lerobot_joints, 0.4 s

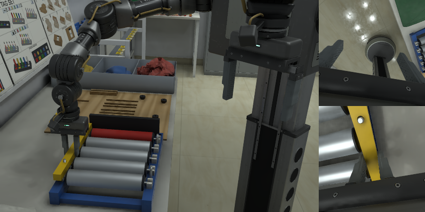R joints 78 29 -111 62 -61 3 -97, 593 -336 82, 0 0 -100, 67 -74 0, 23. L joints 129 27 -129 90 -72 34 147, 564 288 452, 0 0 -100, 0 -100 0, 110. Torso joints 875. Base. Camera 1097 598 691, -64 -66 -39, -73 68 3
{"right_j1.pos": 78.1, "right_j2.pos": 29.4, "right_j3.pos": -111.4, "right_j4.pos": 62.2, "right_j5.pos": -61.2, "right_j6.pos": 3.0, "right_j7.pos": -96.6, "right_grip.pos": 21, "left_j1.pos": 129.5, "left_j2.pos": 27.2, "left_j3.pos": -128.6, "left_j4.pos": 90.2, "left_j5.pos": -71.9, "left_j6.pos": 34.4, "left_j7.pos": 146.7, "left_grip.pos": 100, "t1.pos": 875.3, "forward.pos": 0.0, "left.pos": 0.0, "turn_left.pos": 0.0}

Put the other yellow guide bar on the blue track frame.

{"right_j1.pos": 78.0, "right_j2.pos": 29.4, "right_j3.pos": -111.4, "right_j4.pos": 62.1, "right_j5.pos": -61.1, "right_j6.pos": 3.0, "right_j7.pos": -96.6, "right_grip.pos": 37, "left_j1.pos": 129.5, "left_j2.pos": 27.2, "left_j3.pos": -128.6, "left_j4.pos": 90.3, "left_j5.pos": -71.9, "left_j6.pos": 34.4, "left_j7.pos": 146.7, "left_grip.pos": 100, "t1.pos": 875.2, "forward.pos": 0.0, "left.pos": -0.2, "turn_left.pos": 0.0}
